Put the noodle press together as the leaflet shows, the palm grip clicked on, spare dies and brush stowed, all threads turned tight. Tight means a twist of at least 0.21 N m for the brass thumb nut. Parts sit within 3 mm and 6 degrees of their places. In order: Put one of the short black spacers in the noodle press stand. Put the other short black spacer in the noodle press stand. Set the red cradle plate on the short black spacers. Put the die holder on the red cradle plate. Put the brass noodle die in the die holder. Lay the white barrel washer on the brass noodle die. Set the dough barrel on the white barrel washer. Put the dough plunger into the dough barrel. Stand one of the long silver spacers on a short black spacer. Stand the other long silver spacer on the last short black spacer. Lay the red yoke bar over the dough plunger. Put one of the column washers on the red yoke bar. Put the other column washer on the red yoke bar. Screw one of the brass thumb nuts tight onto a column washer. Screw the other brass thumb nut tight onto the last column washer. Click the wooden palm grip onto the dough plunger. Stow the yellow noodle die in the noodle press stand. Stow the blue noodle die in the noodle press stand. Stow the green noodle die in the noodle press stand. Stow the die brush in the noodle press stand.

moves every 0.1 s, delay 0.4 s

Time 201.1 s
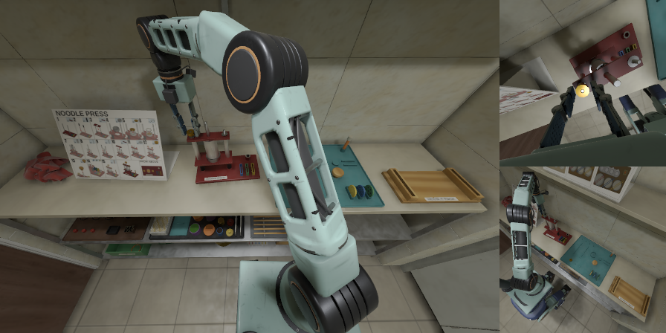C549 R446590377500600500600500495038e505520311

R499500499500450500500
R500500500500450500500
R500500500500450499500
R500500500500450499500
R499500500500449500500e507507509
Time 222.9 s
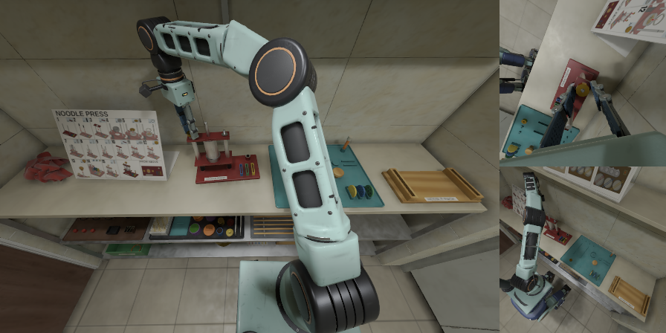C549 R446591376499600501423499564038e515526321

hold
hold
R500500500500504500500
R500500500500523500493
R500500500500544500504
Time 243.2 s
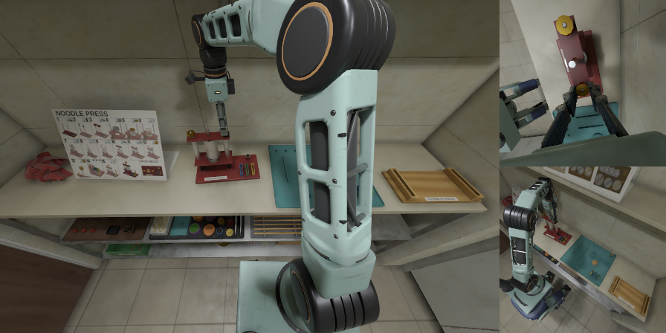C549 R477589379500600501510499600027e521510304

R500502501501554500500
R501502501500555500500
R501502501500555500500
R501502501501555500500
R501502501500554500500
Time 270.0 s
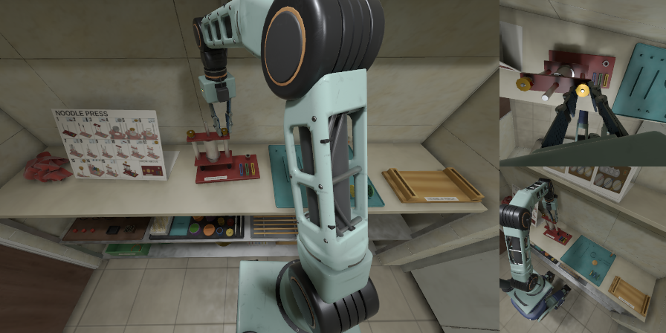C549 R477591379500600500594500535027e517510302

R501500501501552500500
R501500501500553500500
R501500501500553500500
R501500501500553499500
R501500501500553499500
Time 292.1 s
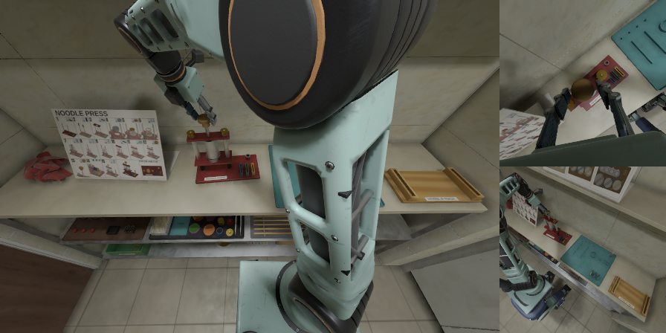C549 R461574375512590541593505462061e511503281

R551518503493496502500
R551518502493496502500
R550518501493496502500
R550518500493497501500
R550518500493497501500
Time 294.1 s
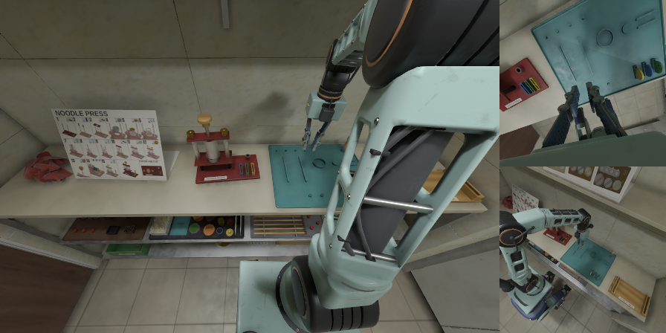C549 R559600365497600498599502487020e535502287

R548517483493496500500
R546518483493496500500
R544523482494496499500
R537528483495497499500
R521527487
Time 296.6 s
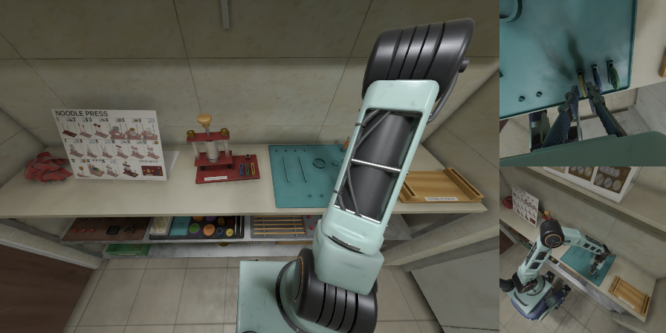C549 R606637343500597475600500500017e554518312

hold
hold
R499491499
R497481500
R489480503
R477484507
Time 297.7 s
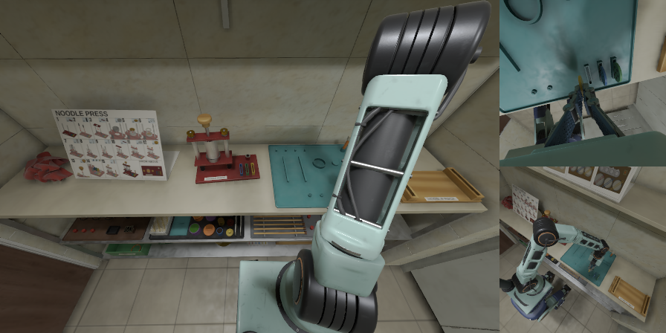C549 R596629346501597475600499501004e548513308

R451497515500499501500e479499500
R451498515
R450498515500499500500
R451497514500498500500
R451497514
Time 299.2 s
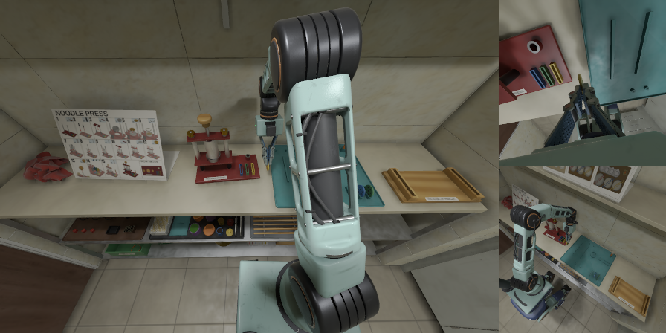C549 R514624372503597474600499508004e517517312

R499510501
R500503501
R500500500
hold
R500500500
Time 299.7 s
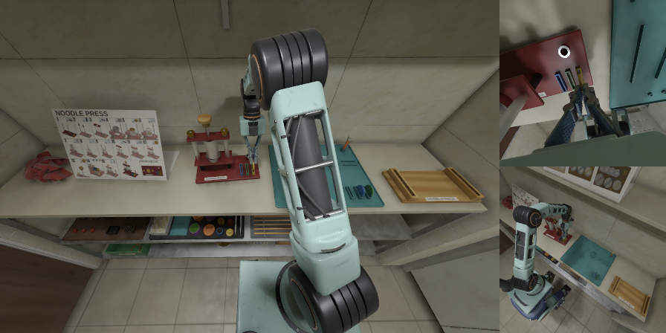C549 R504629375502597474600500509004e513521316

R500502500
R500504500500500501500
R500505499
R500505499
R500505500
R500505500
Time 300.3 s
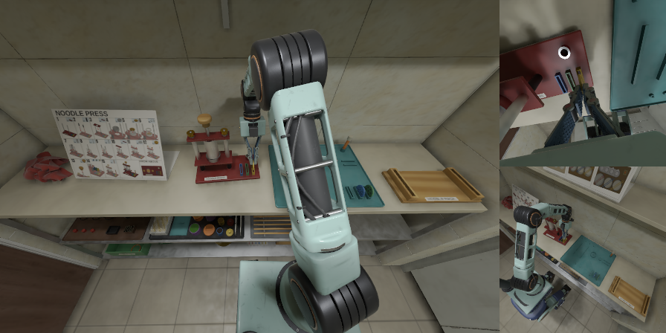C549 R504629375502597474600501509004e513521316

R500505500
R500505500
R500505500
R500500500
hold
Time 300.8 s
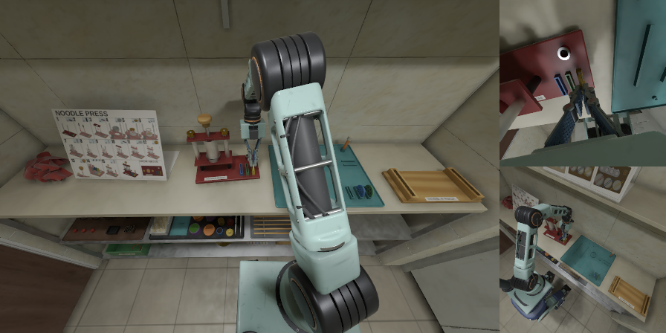C549 R504632375501597474600501509004e513522317

hold
hold
hold
hold
hold
R500500500500500500510
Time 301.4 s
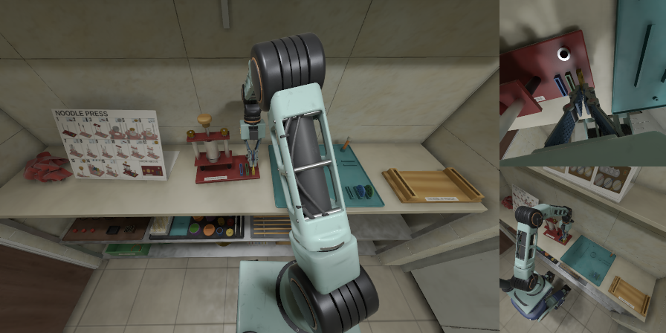C549 R504632375501597474600501509004e513522317

R500500500500500500507
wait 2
R500498501
R500490503
R502480505500500500507
R510475503502500500500
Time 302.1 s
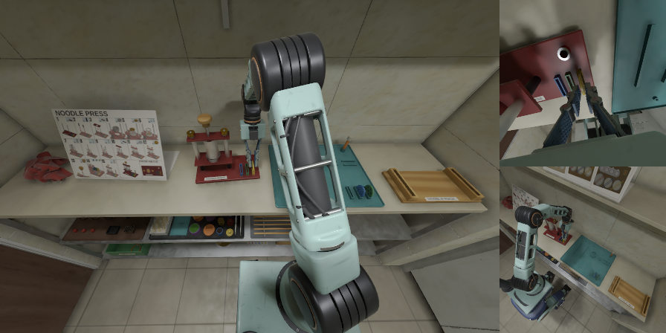C549 R504632375501597474600501509013e513522317

R521477498503500500500
R534485491504501500500
R544494486506501500500
R549498482507501501500
R548498482506501501500
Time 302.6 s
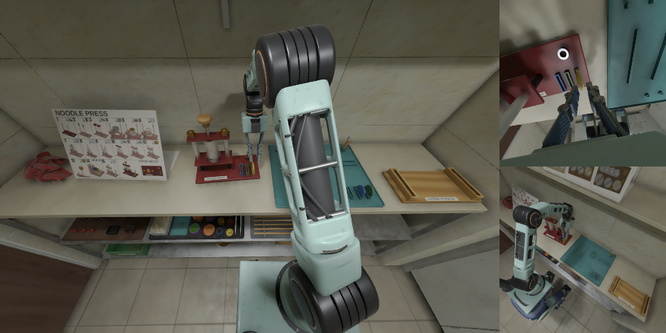C549 R509622375501597477600501509020e516518313

R548498483506501500500
R548498483506501500500
R549498482506501500500
R549498482506501500500
R548498483506501499500
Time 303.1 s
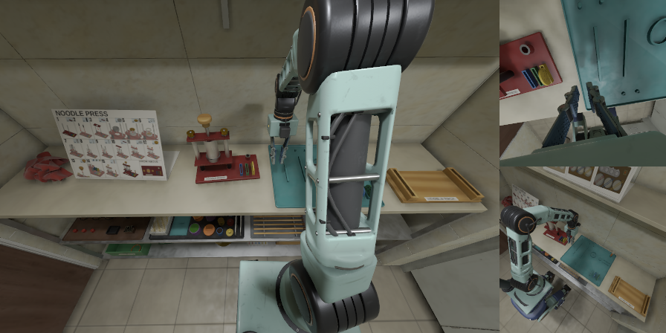C549 R532621367500599488600501507020e525508301

R548498483506501499500
R548498482506501500500
R548498482507501500500
R548498483507502500500
R548498483506501500500
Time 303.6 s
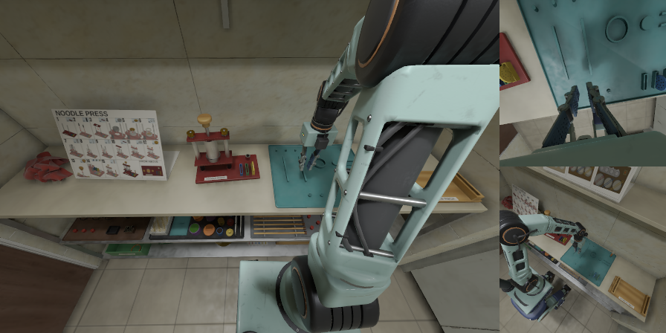C549 R562620356500600502600500505020e536501287

R548498483506501499500
R548498483506501499500
R548498482506501500500
R548500484506502500500
R545507486506502499500
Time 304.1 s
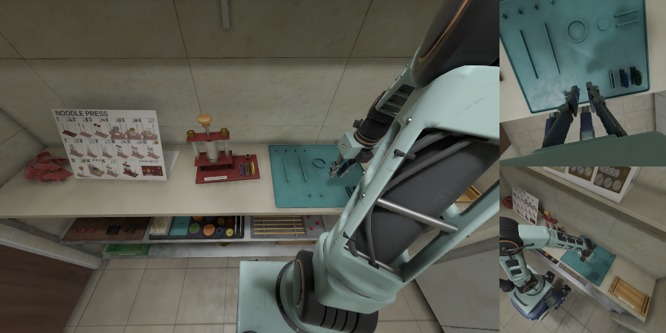C549 R588618346500599514600500503020e542500280

R540515489506501499500
R524519496
R508519503
R500513504e502504511
hold
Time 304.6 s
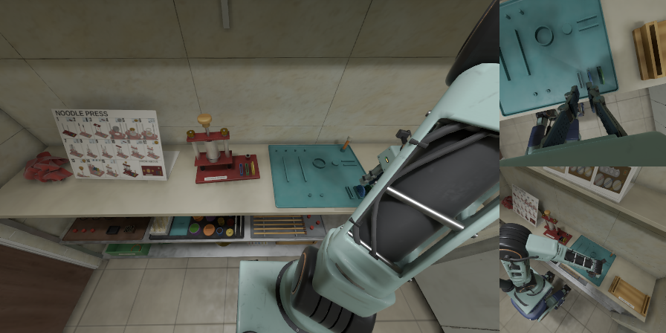C549 R612620338500597525600500500020e550501281

R499500500
hold
R500501501
R499508503
R499515505
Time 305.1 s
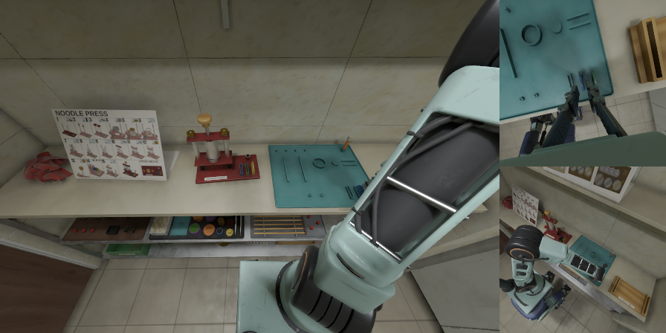C549 R616627338501596527600499500020e555504287

R499518506
R499518506
R499515504
R500512503
hold
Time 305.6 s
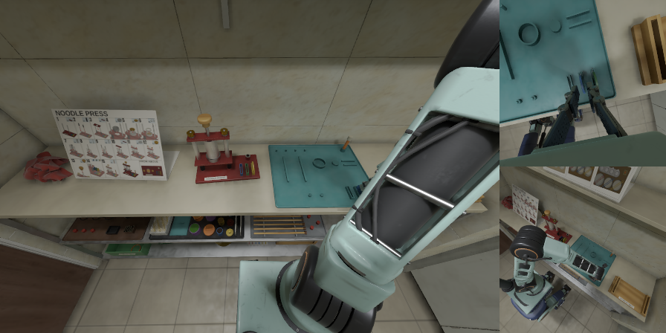C549 R616631340501596526600499500020e557505289

hold
R500500500
R500500500500500500480
hold
R500500500
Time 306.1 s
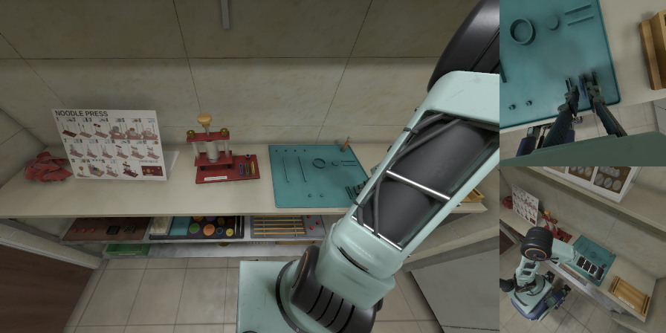C549 R615637341501596526600499500020e560508293

hold
hold
hold
hold
hold
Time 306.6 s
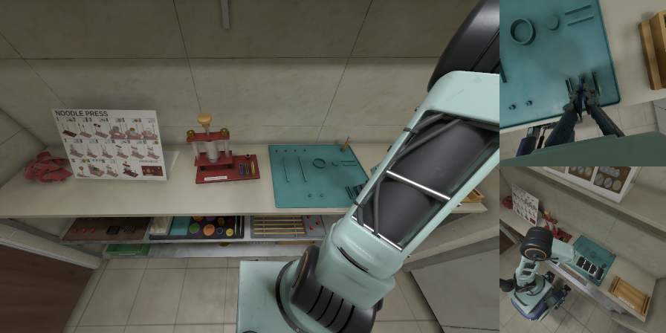C549 R615637341501596527600499500004e560508293

R500490500
R498480501
R489477505
R479478511
R468481517500499500500
R459483521
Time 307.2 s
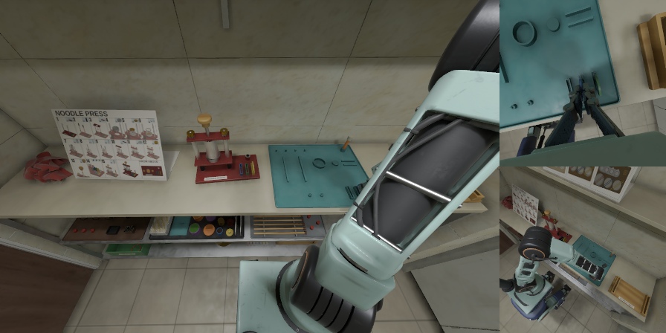C549 R615634341501596527600499500004e559508292

R454485523
R453485523500499501500
R452487522
R452490519500499501500
R451492517500498500500
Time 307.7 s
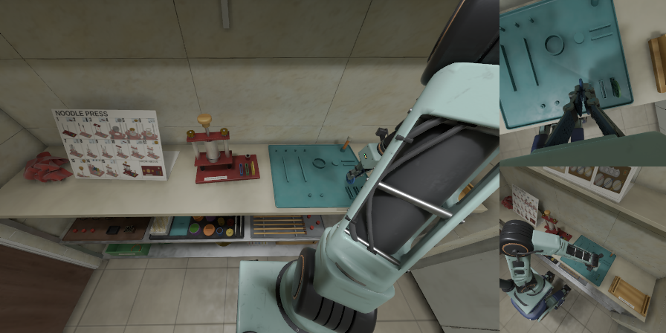C549 R597623351501596527600499501004e546501284

R449494517
R449496516500499501500
R448497515500499501500
R449497514
R448498513500499501500
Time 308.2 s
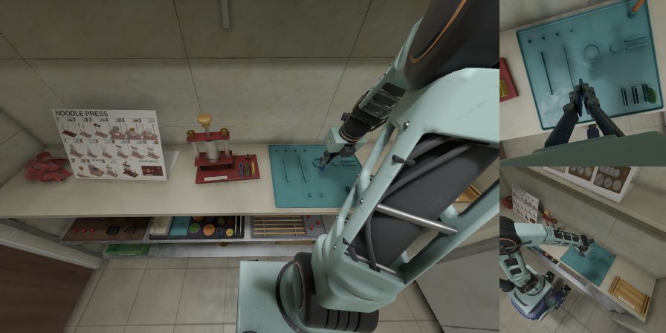C549 R569617362500596527600499504004e538499279

R447499513500498501500
R448500512
R447501511501499500500
R447502510501498500500
R446503509
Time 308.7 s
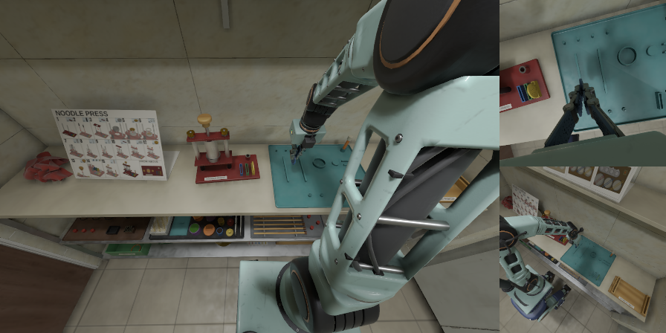C549 R544616370499597526600499505004e533499279

R447505507500499501500
R448508502500499501500
R451511496
R458515492
R469517490500499501500e483504503
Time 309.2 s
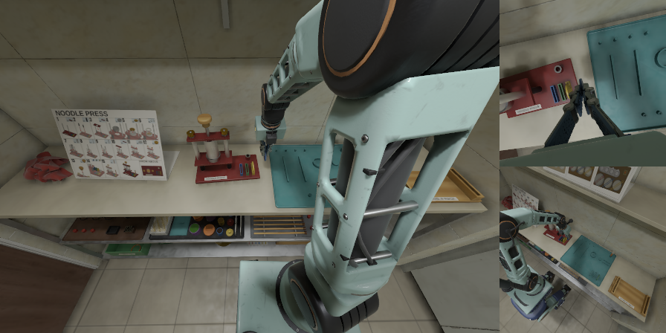C549 R511617376499596526600499508004e523502285

R483519493500499501500e487505504
R493517497
R499511499
hold
hold
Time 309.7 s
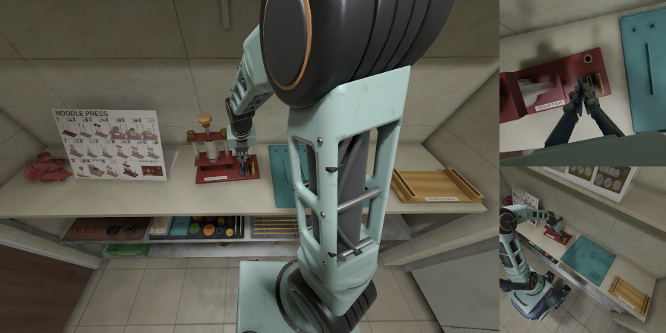C549 R491626373498596526600500509004e514504289

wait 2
R500501499
R501504498
R501505499
R500505500
R500505500
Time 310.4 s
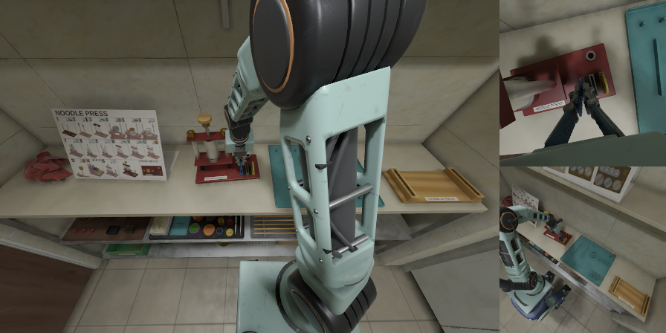C549 R491628373497596526600500509004e513505290

R500505500
R500505500
R500505500
R500505500
R500504500
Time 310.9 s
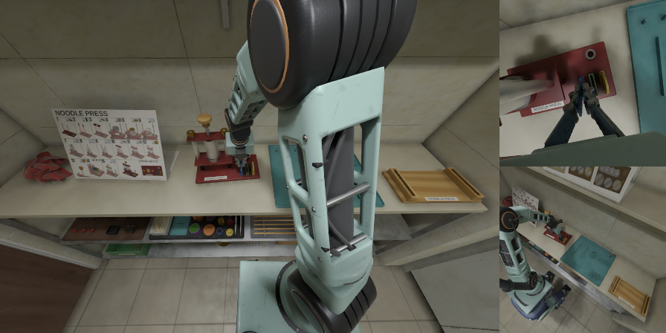C549 R491631372497596526600500509004e513506291

R500500500
hold
hold
hold
hold
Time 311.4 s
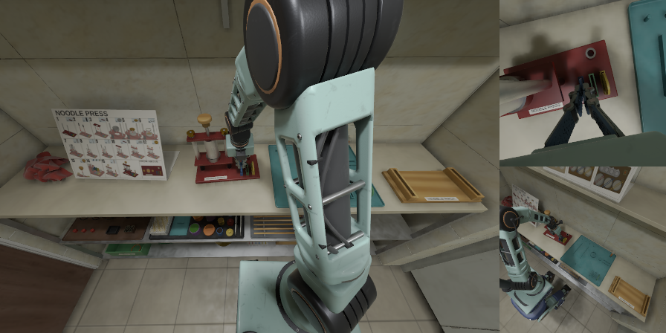C549 R491633372497596526600500509004e512506292

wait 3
R500500500500500500510
R500500500500500500507
hold
hold
R500498499
R501489497
R503479494500500500507
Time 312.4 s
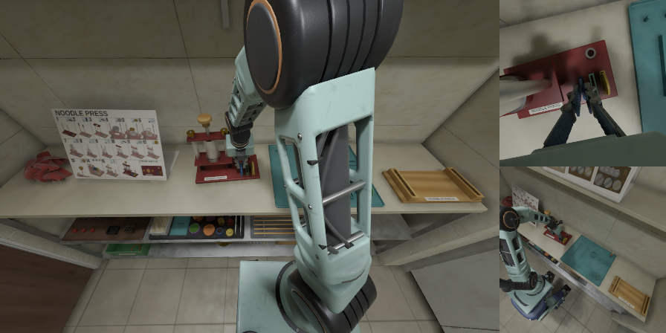C549 R491633372497596526600500509013e512506292

R513475494
R525478495499500500500
R539486498497500500500
R549494501496501500500
R553498502497501499500
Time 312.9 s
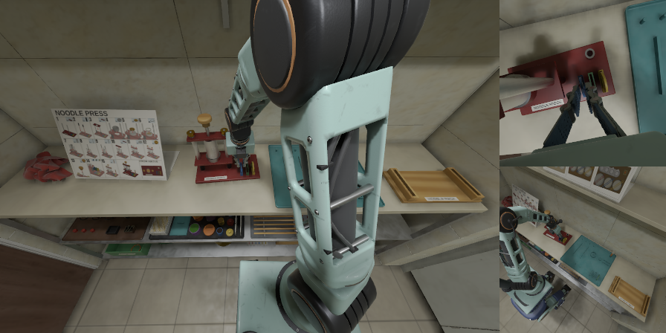C549 R492627370497596527600500509013e516503286

R554498501497501499500
R554497500497501499500
R554498499497501499500
R553498497497502500500
R553498496497502500500
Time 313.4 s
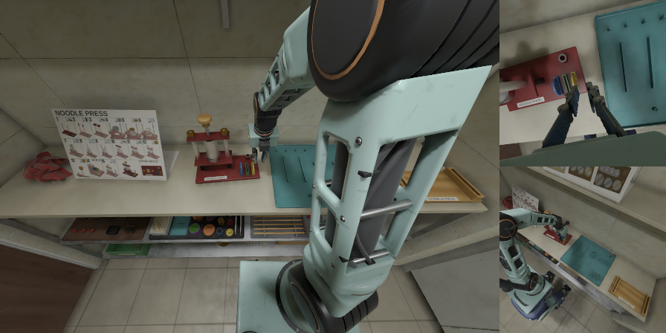C549 R513621370498597523600500508020e524501284

R554498494497501499500
R553498492497501499500
R553498491497501499500
R553498490497501499500
R553498488497501499500
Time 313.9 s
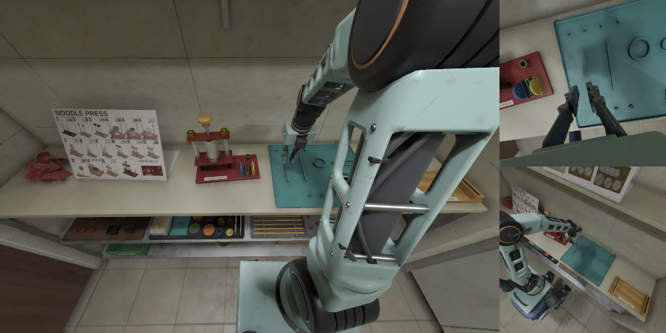C549 R544620368498599517600501506020e532501285

R552498486497501499500
R551498484497501499500
R551498483497501499500
R551498482497502499500e513506511
R550498481497502500500
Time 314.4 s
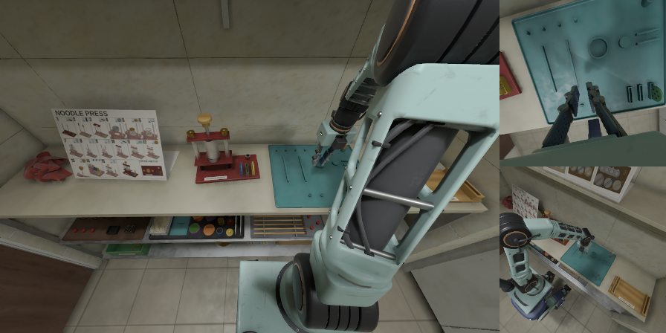C549 R576619361499599511600501504020e541503290

R550498480497501500500
R550500479497501499500
R547506480497501499500
R541513483497501499500
R526520489
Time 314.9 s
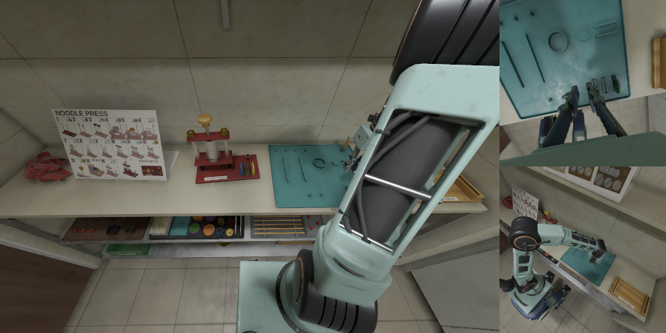C549 R601618352499600506600501502020e548505294

R508522496
R500513500
R499504500
hold
hold
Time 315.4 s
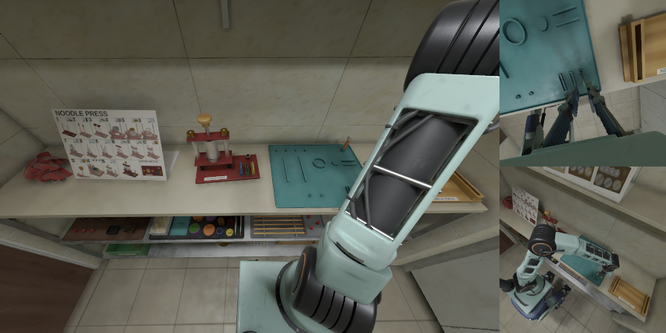C549 R624624342499600501600501500020e560512301

R499508501
R499516500500499500500
R499520500
R499519500
R500516500
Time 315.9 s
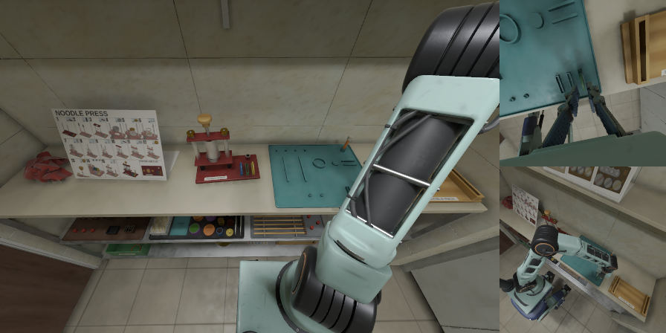C549 R624627342500600501600500500020e560513301

R500512500
R500506500
hold
hold
R500500500500500500480
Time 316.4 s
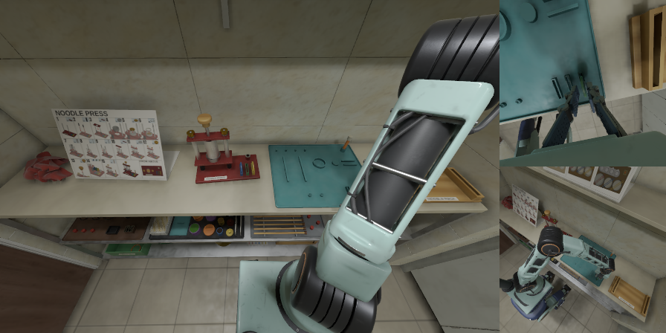C549 R624636342500600501600500501020e563516304

hold
hold
hold
hold
hold
hold
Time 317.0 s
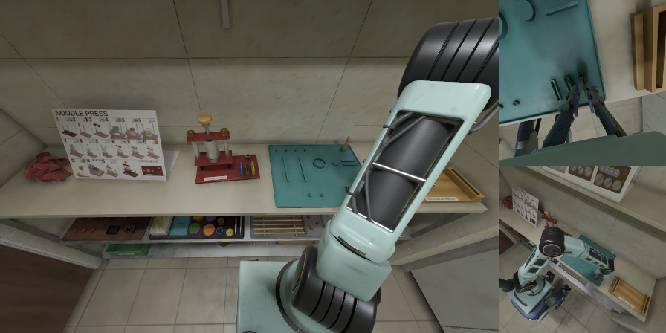C549 R624637342500600501600500501007e563516305

hold
R499489500
R498478500
R493471501
R486469504
R473470507499499500500
